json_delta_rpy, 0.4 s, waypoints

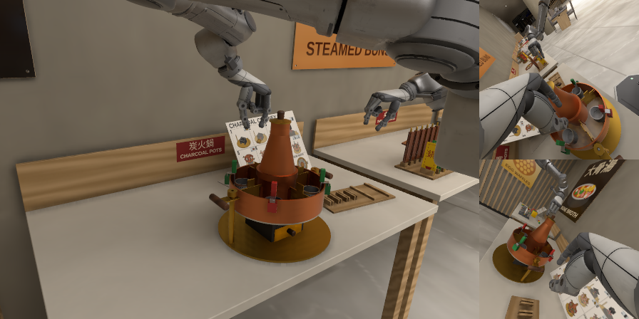R 543 -363 320, 17 38 -91, 38 83 42, 22, tips 14 24 134, 17 77 136, 7 47 80, -11 44 71. L 590 106 364, -1 -1 -100, 15 99 -1, 15, tips 15 -29 134, 16 -72 136, 7 -47 80, -11 -44 71. Base. Camera -112 648 577, 77 -54 -34, -57 -82 3

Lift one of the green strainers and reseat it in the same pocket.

{"right": {"position": {"x": 0.2, "y": -0.9, "z": -0.3}, "rotation": {"roll": 0.1, "pitch": 0.0, "yaw": 0.0}, "thumb": {"thumb_x": 0.2, "thumb_y": 0.2, "thumb_z": -0.2}, "index": {"index_x": -0.2, "index_y": 0.0, "index_z": 0.0}, "middle": {"middle_x": 0.0, "middle_y": 0.1, "middle_z": 0.2}, "ring": {"ring_x": 0.0, "ring_y": 0.0, "ring_z": 0.1}}, "left": {"position": {"x": 11.1, "y": -0.3, "z": -9.6}, "rotation": {"roll": 0.2, "pitch": 0.3, "yaw": -5.8}, "thumb": {"thumb_x": 0.5, "thumb_y": 0.1, "thumb_z": 0.0}, "index": {"index_x": -0.1, "index_y": 0.0, "index_z": 0.0}, "middle": {"middle_x": -0.1, "middle_y": -0.1, "middle_z": 0.0}, "ring": {"ring_x": 0.0, "ring_y": 0.0, "ring_z": 0.1}}}
